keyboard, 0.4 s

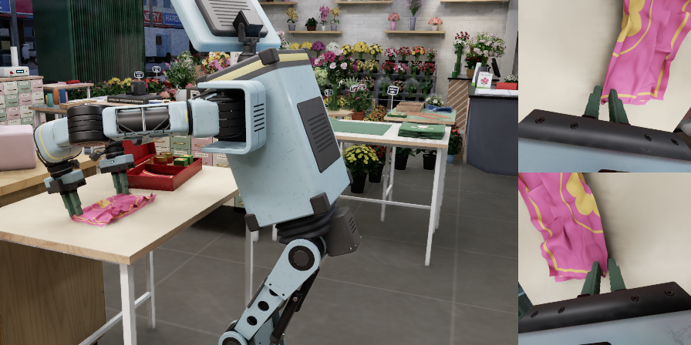R -459 503 1664, 20 96 -20, -90 26 35, 16. L -544 504 1448, 27 96 -4, 90 -27 -35, 16. Base. Camera 525, 0 25 97, 100 -2 0

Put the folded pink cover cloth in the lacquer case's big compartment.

R> a6 r15 w2 L> a7 r15 w2
